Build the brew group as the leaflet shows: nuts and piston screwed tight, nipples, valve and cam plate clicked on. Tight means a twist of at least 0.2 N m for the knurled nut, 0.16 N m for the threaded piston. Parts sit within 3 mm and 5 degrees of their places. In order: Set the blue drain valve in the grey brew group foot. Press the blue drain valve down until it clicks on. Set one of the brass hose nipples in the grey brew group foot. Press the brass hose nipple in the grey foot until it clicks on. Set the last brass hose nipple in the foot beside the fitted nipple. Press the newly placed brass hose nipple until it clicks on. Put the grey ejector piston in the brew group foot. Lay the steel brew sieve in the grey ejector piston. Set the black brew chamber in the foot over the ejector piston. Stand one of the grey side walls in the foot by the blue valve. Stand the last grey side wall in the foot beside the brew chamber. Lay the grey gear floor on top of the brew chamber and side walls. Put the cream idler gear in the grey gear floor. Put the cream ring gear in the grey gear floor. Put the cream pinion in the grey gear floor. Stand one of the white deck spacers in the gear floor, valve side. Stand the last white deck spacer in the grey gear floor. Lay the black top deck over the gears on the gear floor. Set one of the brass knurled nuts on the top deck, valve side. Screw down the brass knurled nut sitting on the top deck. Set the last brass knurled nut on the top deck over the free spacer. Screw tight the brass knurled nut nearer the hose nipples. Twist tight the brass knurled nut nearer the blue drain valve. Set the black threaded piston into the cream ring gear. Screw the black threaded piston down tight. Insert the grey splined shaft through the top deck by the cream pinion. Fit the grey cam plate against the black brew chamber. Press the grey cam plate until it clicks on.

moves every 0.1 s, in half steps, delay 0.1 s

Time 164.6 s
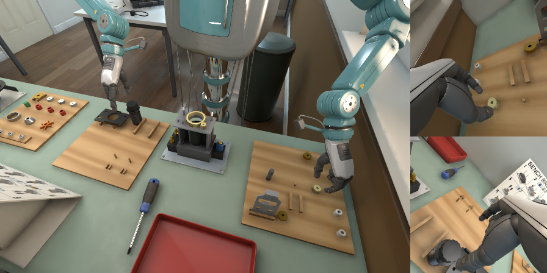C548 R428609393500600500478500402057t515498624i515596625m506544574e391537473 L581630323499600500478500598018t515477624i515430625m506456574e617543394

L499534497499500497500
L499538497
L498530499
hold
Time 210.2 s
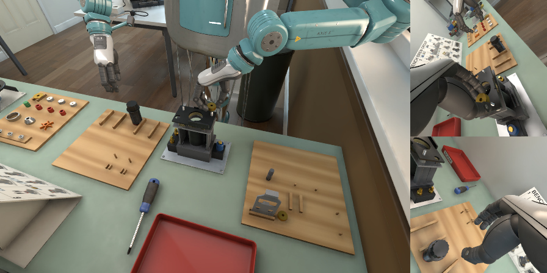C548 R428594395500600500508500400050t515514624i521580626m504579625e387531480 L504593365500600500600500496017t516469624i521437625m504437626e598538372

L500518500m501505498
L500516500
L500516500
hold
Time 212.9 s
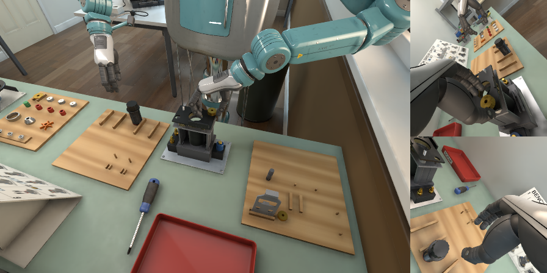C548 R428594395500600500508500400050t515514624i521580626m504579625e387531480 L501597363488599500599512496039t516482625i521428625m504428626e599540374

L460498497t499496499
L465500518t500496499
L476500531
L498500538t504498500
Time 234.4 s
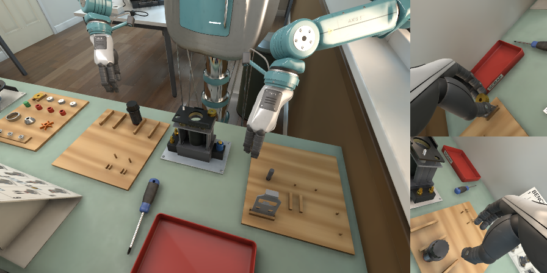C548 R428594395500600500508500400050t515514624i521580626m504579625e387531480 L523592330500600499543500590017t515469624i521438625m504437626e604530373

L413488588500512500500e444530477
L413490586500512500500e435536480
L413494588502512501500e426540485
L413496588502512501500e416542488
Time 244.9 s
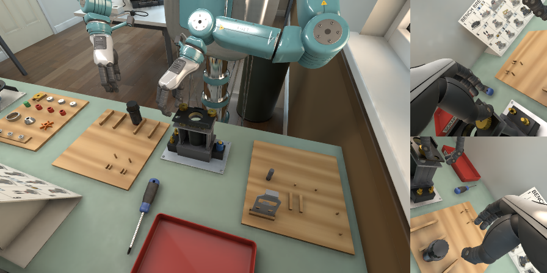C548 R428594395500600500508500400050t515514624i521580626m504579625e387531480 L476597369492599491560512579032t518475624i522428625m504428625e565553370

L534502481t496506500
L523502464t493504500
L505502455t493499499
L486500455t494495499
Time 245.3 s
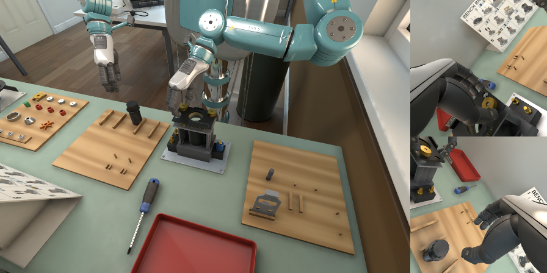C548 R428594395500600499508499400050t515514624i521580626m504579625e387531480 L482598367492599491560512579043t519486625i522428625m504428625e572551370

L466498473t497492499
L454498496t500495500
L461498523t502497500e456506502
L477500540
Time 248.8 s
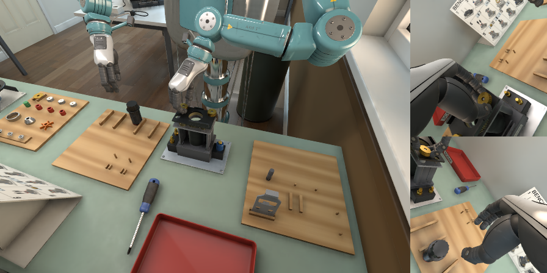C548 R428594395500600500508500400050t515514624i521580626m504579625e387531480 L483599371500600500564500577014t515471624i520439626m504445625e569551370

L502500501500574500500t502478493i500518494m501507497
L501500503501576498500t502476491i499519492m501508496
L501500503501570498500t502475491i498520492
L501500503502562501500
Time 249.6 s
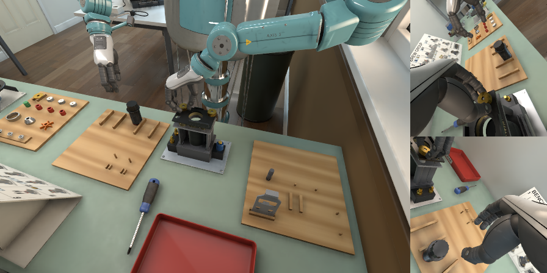C548 R428594395500600500508500400050t515514624i521580626m504579625e387531480 L482599371500600500600500493014t515471624i521439626m504445625e576535362

L502500501501558498500
L502500501500558500500
L502500501500558500500
L502500501500558500500
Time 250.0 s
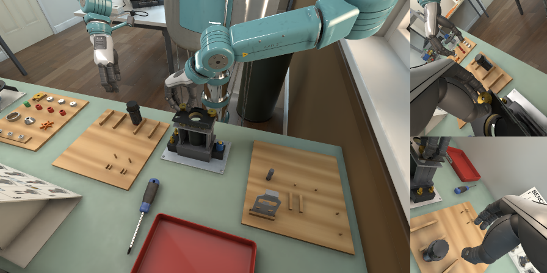C548 R428594395500600500508500400050t515514624i521580626m504579625e387531480 L482599371500600500589500454014t515471624i521439626m504445625e571531360

L502498501500558500500
L502498501500558500500
L502500501500558500500t503478492i499519492m500507497
L502498501500558500500t503475491i499521491
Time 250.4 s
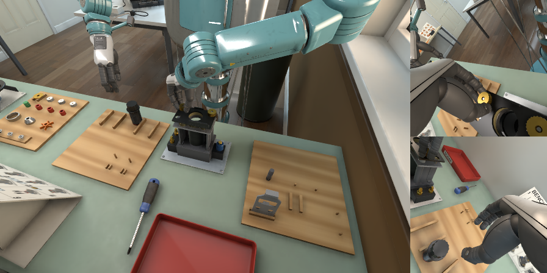C548 R428594395500600500508500400050t515514624i521580626m504579625e387531480 L482599371499600501562501421014t515471624i521439626m504445625e563533360

L502498501498556499500t503478492i499519492m500506497
L503500499498556499500t502481495i499517494m501505498e444490501
L503498499499558497500t502479493i499519493m501506497
L503498499499558497500t501481494i499517493m501504498
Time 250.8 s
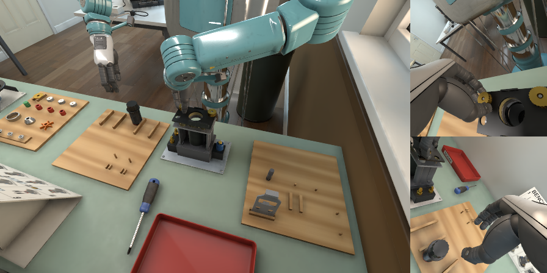C548 R428594395500600500508500400050t515514624i521580626m504579625e387531480 L482599371499600501524501403014t516471624i521438626m504445626e552533360

L502500501500556500500t501479493i499520492m500506497
L503500499500556500500t501476492i499521491
L503498499498558499500t500475491i500522491m500506497
L503498499498558499500
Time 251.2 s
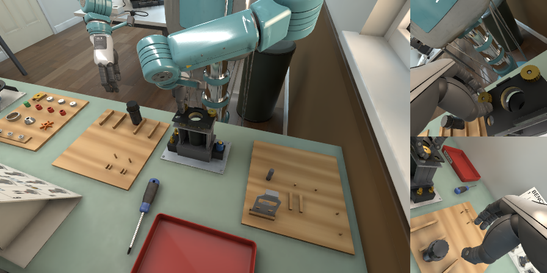C548 R428594395500600500508500400050t515514624i521580626m504579625e387531480 L482599372500600501483501401013t518471624i519438626m504446625e541532363

L503500499498558499500
L503500499498556499500t499475491e460486514
L503498499498556499500
L503498499500556500500
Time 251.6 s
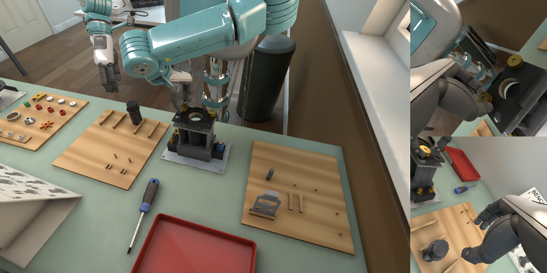C548 R428594395500600500508500400050t515514624i521580626m504579625e387531480 L482599372500600501445501417013t518471624i521438626m504446625e531531366

L501500498499544502500t497475490m501503498
L503500499499528502500
L503498499498520499500t493476491m501503499
L503498499498520499500
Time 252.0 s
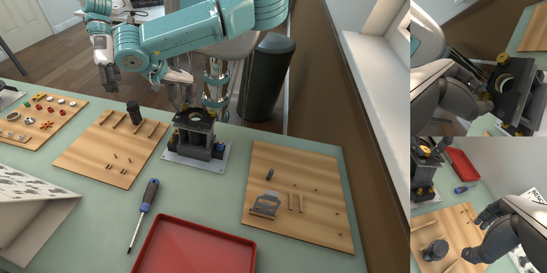C548 R428594395500600500508500400050t515514624i521580626m504579625e387531480 L482599372500600501424500435012t521470624i522438626m504447624e526530368

L503500499500520500500
L501500498500518500500
L501498498500512500500t491476491
L500500500500498500500
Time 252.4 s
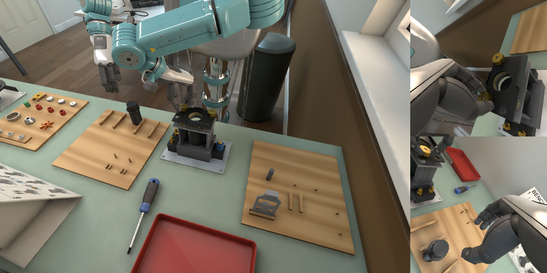C548 R428594395500600500508500400050t515514624i521580626m504579625e387531480 L482599372501600501416501445012t521470624i522438626m504447625e524529369

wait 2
Lt490476490i498523490
hold
Lt494481494i499519493m500502499
Lt497492498i500507498m500501500
Lt501500500i500499500m500499500
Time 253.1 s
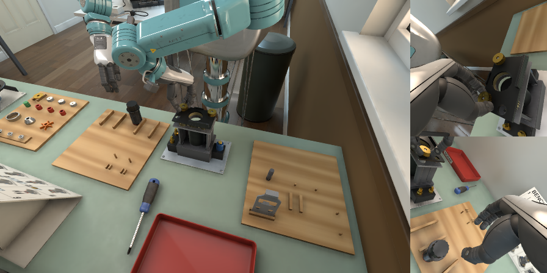C548 R428594395500600500508500400050t515514624i521580626m504579625e387531480 L482599372501600501418501443013t520471624i522438626m504447625e525530369

Lt500501500
Lt499501500i500499500m500497500
Lt499502500i500498500m500497500
Lt498504500i500496500m500493500
Lt496510500i499491499m500483500
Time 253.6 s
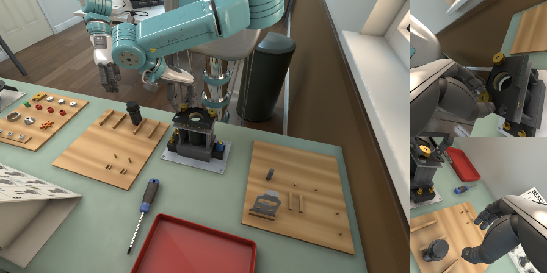C548 R428594395500600500508500400050t515514624i521580626m504579625e387531480 L482599372500600501417501444018t521473624i522435626m504445625e525530369

Lt495508500m501479499
Lt496504500i500496499m501487500
L500500500t497499500i500499500m500497500
hold
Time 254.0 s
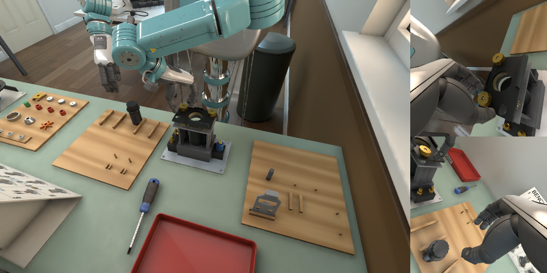C548 R428594395500600500508500400050t515514624i521580626m504579625e387531480 L482599372501600501417501444040t517481624i521427625m504425625e525530369

Lm500503500
Lt500499500
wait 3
L500496500
L500484500
L503468499500496500500
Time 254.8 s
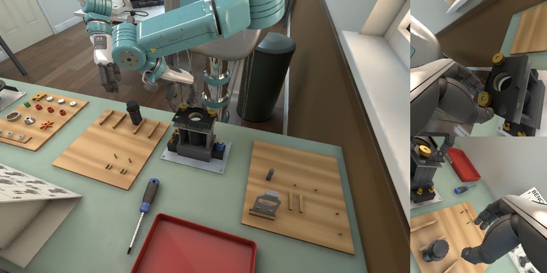C548 R428594395500600500508500400050t515514624i521580626m504579625e387531480 L482598372500600501417501444036t515479624i521427626m504428625e525529369

L508452497500478500500
L517444494500454500500
L528454490500430500500e571484464
L538472485500412500500e595492463
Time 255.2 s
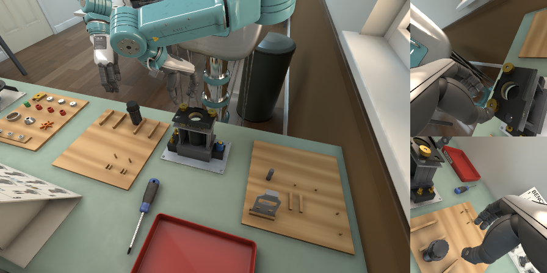C548 R428594395500600500508500400050t515514624i521580626m504579625e387531480 L484589371500600501428501431036t515479624i521427626m504428625e530526365

L545486484500404500500e612502468
L548498483500402500500e624506477
L546506482500402500500e627506489
L545510484502402501500e627504500
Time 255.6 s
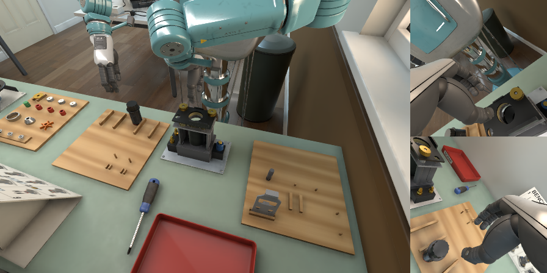C548 R428594395500600500508500400050t515514624i521580626m504579625e387531480 L493585368500600499487499401036t515479624i521427626m504428625e553525358

L540516486502410501500
L533520488502420501500
L521520491500444500500
L513522494500468500500
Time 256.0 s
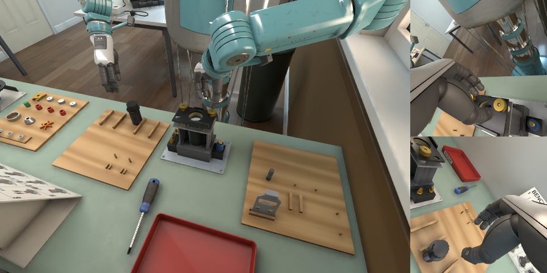C548 R428594395500600500508500400050t515514624i521580626m504579625e387531480 L501589365500600500551500414036t515479624i521427626m504428625e578526359

L504528500500486500500
L500532500
L500534500
L500532500500500500500t500497500i500503500m500502501
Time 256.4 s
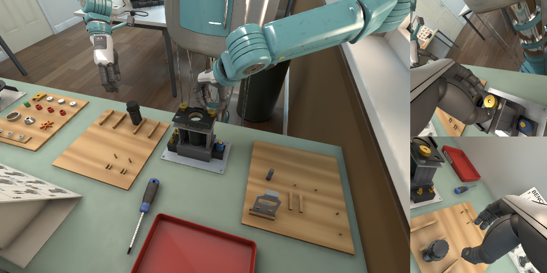C548 R428594395500600500508500400050t515514624i521580626m504579625e387531480 L503594364500600500564500423036t515479624i521427626m504428625e582528361

L500522500t500495500i500506500m500504501
Lm500505500
Lt500496500i500506500m500506500
Lt500496500i500506500m500506500
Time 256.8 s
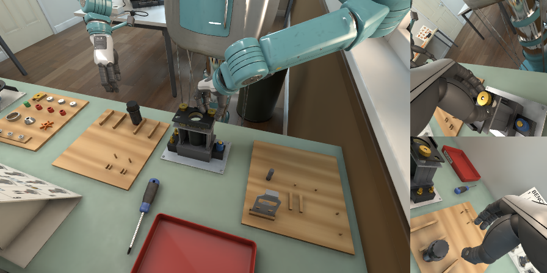C548 R428594395500600500508500400050t515514624i521580626m504579625e387531480 L503599364500600500564500423028t515475624i521432626m504431626e581531362

Lt500496500i500506500m500505500
Lt500496500i500506500m500506500
Lt500501500i500501500m500506500
Li500500499m500506500
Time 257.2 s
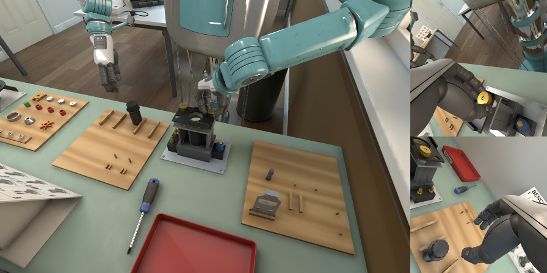C548 R428594395500600500508500400050t515514624i521580626m504579625e387531480 L503599364500600500564500423019t516472625i521437626m504438626e581531361

Lm500506500
Lt500494499i500506499m500502499
Lt501486496i499512497m500504497
Lt501479494i499516495m500506496
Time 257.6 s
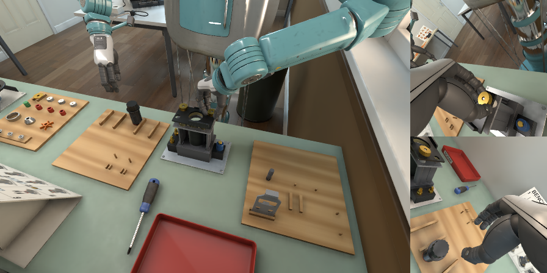C548 R428594395500600500508500400050t515514624i521580626m504579625e387531480 L503599364500600500564500423016t515472624i521437626m504443626e581531361

hold
Lt502482494
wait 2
L500500500500516500500
L500500500500532500500e473496493
L500500500500538500500t501481494i499516494
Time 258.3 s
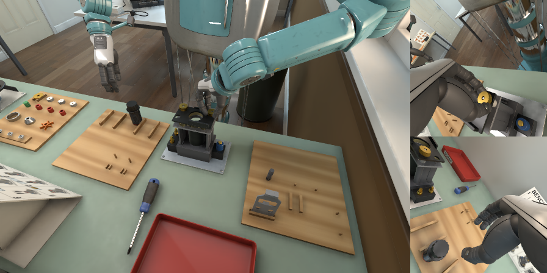C548 R428594395500600500508500400050t515514624i521580626m504579625e387531480 L503599364499600500555500416014t517470624i521438626m504444625e578531361

L501500503500538500500t500478492i499518493
L501500503500538500500t499475491i499520492m501505498
L502500501500538500500t498474490i499521491
L502500501498540499500i499522491
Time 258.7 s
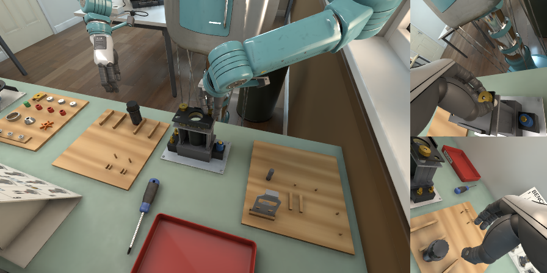C548 R428594395500600500508500400050t515514624i521580626m504579625e387531480 L503599364499600500533501406013t520470624i521437626m504446624e573531360

L502500501498538499500t496474490m500503498
L501500503501528498500
L501500503501518498500t493475491
L501498503500514500500
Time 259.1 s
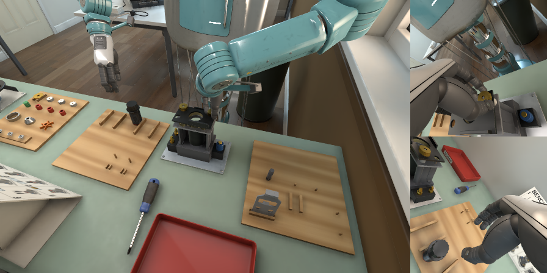C548 R428594395500600500508500400050t515514624i521580626m504579625e387531480 L503599364500600500511500401011t522469624i523438626m504447624e567531359

L501498503500514500500
L501500503498514499500t491475490m501502499
L501500503498514499500
L501498503500514500500
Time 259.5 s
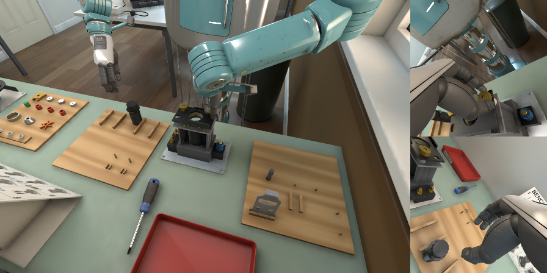C548 R428594395500600500508500400050t515514624i521580626m504579625e387531480 L503599364500600500501500400011t520469624i523437626m504448623e563531359

L504500502500516500500t492475490m501500500
L504500502500514500500t500477491i497523491m500499501
L504498502500514500500e491492496
L506498502500514500500
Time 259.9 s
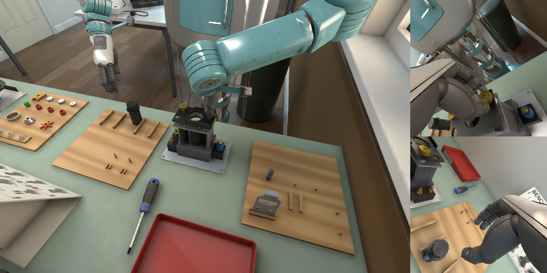C548 R428594395500600500508500400050t515514624i521580626m504579625e387531480 L502599365499600500493500400010t513468624i525437626m505449623e562531359

L502500501500498500500
hold
Lt501476491i494524490m500498501
hold
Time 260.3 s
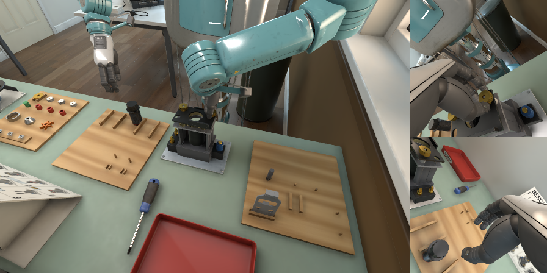C548 R428594395500600500508500400050t515514624i521580626m504579625e387531480 L502599365499600500493500400010t514468624i526438626m504448624e561531359

hold
Lt502481493i494521491
Lt500492498i497507498m500499500
Lt500501500i501500500
Li502499500
Lt500501500i501499500m500497501
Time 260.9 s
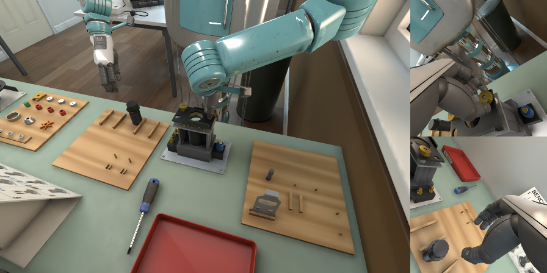C548 R428594395500600500508500400050t515514624i521580626m504579625e387531480 L502599365499600500492500400012t514470624i526436626m504448624e561531359

Lt500502500i500498500m500496501
Lt500505500i500496500m500492501
Lt500510500i498491499m500482500
Lt501508500i497493499m500479500
Lt501504500i496496499m500484500
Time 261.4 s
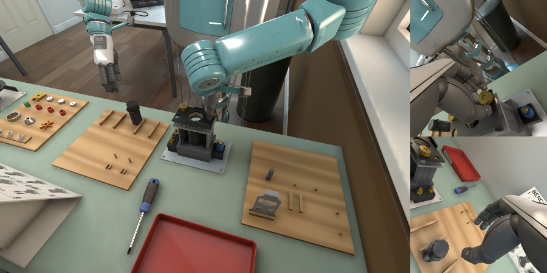C548 R428594395500600500508500400050t515514624i521580626m504579625e387531480 L503599365499600500492500400024t514475624i526431626m504440624e561531359

L498500499i497500500m500495501
Lm500501501
Li499501500
hold
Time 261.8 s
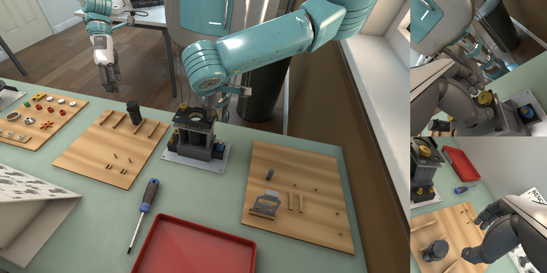C548 R428594395500600500508500400050t515514624i521580626m504579625e387531480 L503599365499600500492500400037t515479624i522427626m504426625e561531359

hold
R507514505500498500500
R514530512500496500500 L500496500
R522552520500494500500 L500484500
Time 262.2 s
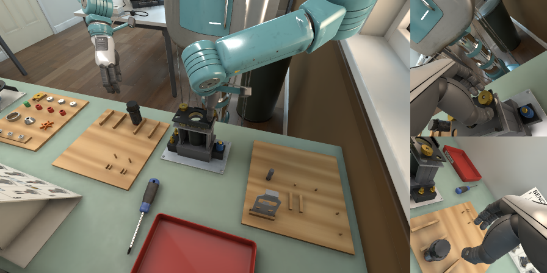C548 R429596395500600500509500400050t515514624i521580626m504579625e387531480 L502599365499600500492500400036t515479624i522428625m504427625e561531359

R527568524500494500500 L503470499
R520564519502494501500 L513460494
R511544509 L528458485
R504522502 L554482472
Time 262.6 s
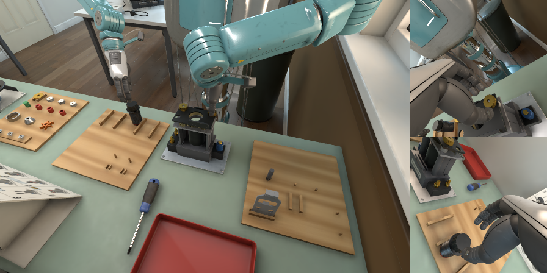C548 R433609399500600500513500401050t515514624i521580626m504579625e390538481 L504592364499600500492500400036t515479624i522428625m504427625e563528358

R502506501 L579514459
L594542454501500498500
L594556454
L585562457e536510512
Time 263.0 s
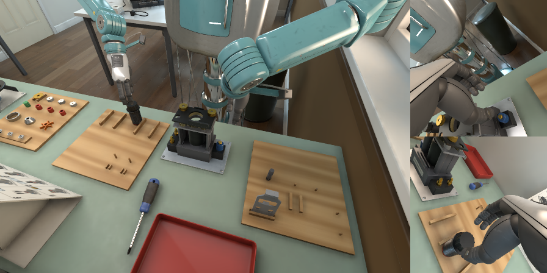C548 R434610400500600500513500401050t515514624i521580626m504579625e390539481 L521596355499600500492500400036t515479624i522428625m504427625e574528359

L573562465
L548550476
L525536486
L509518495
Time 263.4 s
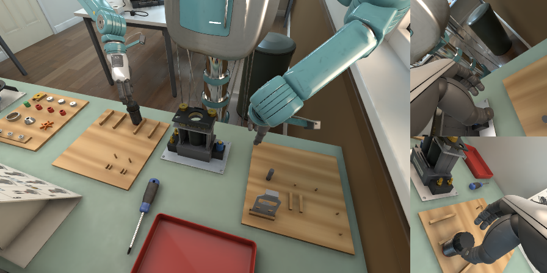C548 R434610400500600500513500401050t515514624i521580626m504579625e391539481 L534608349500600500492500400036t515479624i522428625m504427625e580531361

L503506499498500499500
R500500500 L500500500
hold
hold
hold
